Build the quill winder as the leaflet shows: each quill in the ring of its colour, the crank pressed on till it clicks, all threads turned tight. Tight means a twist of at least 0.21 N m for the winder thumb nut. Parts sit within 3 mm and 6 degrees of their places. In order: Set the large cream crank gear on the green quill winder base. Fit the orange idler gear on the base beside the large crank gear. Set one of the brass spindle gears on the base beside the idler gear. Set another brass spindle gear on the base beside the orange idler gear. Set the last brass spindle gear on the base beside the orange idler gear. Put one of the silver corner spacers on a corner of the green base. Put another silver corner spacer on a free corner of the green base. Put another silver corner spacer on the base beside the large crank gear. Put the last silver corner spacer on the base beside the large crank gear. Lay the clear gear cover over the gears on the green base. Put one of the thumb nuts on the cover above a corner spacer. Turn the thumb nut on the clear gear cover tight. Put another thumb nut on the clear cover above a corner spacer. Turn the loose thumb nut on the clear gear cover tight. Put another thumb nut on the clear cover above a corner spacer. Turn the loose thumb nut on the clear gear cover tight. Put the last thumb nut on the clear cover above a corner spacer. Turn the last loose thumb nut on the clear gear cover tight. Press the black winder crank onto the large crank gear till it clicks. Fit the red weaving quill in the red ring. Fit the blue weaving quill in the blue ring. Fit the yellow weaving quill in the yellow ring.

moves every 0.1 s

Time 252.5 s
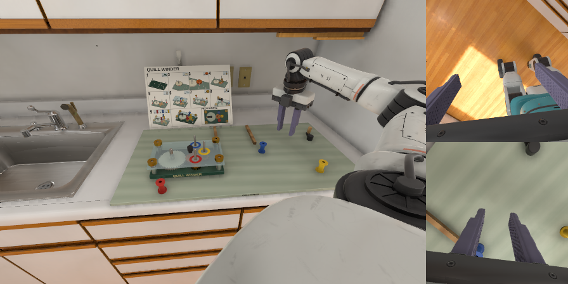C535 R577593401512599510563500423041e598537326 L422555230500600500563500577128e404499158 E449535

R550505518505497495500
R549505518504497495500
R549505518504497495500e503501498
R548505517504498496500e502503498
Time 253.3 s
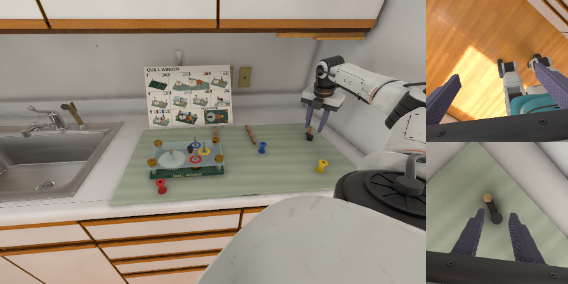C535 R610596412521596520568500427041e600537324 L422555230500600500563500577128e404499158 E449535

hold
hold
R500514500500499500500
R501527499
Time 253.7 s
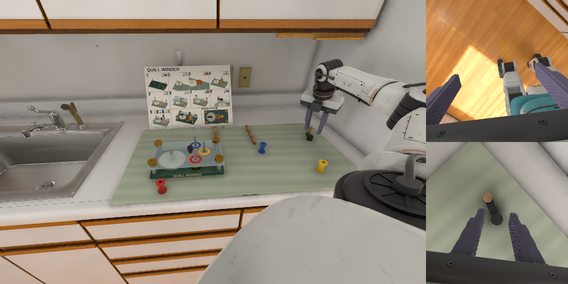C535 R610598412521596520568500427041e600537324 L422555231500600500563500577128e404499158 E449535

R501524499
R500514500
R499506500
hold
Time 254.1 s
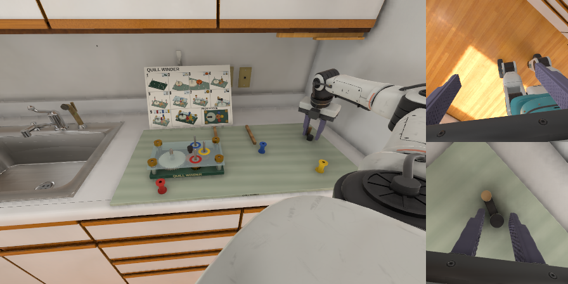C535 R610606412521596520569500427041e600537323 L422555230500600500563500577128e404499158 E449535

R500500500
hold
R500500500500500500460
R500500500500500500460
R500500500500500500460
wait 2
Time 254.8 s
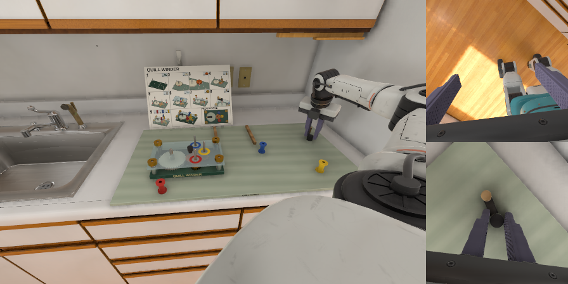C535 R610606412521596520569500427023e600537323 L422555230500600500563500577128e404499158 E449535

R500500500500500500475
R499498500500499500500
R493490499501497499500
R484481497501494499500
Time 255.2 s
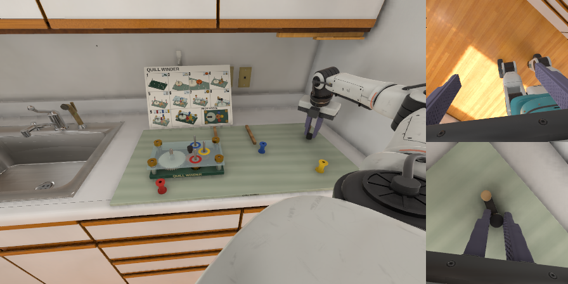C535 R608603411521595522571500430022e601537322 L422555230500600500563500577128e404499158 E449535

R471475494501489499500
R462471493502484498500e508499490
R456472492502482498500e506500492
R455475491502482499500e504500495
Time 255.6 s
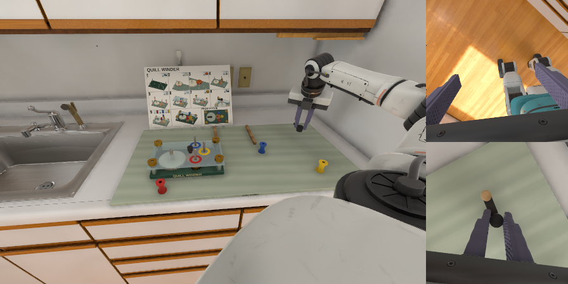C535 R591591408518594530586500449022e604536319 L422555231500600500563500577128e404499158 E449535

R454478490501482500500e501501499
R453479490501482500500
R452481489501482500500
R452483488501482500500
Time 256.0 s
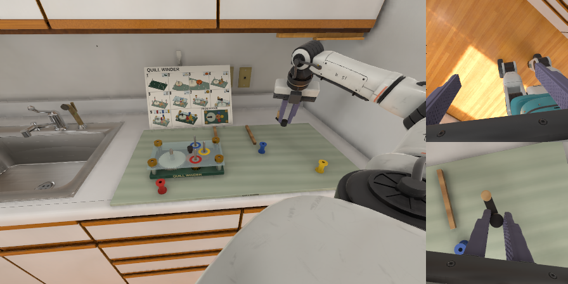C535 R570582404510593536597500474022e604536318 L422555230500600500563500577128e404499158 E449535

R452485488501482500500
R452487488501482500500
R451488487500482501500
R450490486500482501500
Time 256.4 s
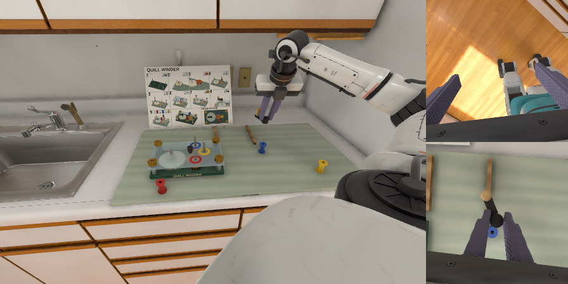C535 R551577399501592538600500498022e601536322 L422555230500600500563500577128e404499158 E449535

R451491486500482500500
R451493486500482500500
R450494485499482500500
R450495485499482500500
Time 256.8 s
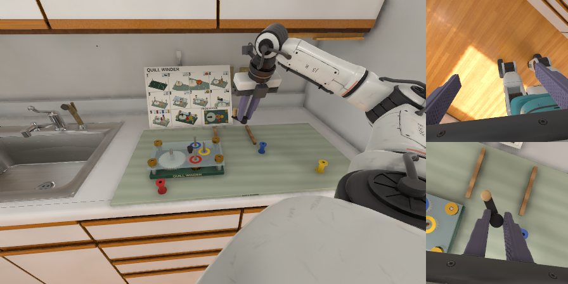C535 R529573393491593537597500525022e594538330 L422555230500600500563500577128e404499158 E449535

R450497485499482500500
R451499484499481500500
R451501484499481500500
R451503484499482500500
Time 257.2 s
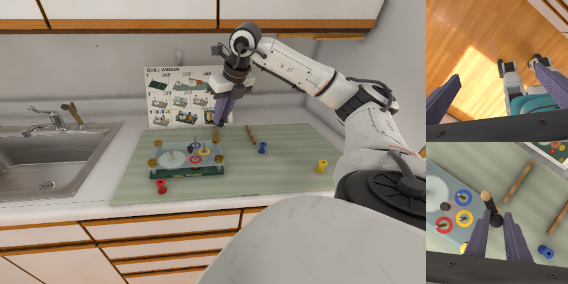C535 R504573385481593530584500555022e583540338 L422555230500600500563500577128e404499158 E449535

R451505485499482500500e472501515 Le500500499
R452507485499482500500
R452509484499482499500
R452513483498482499500
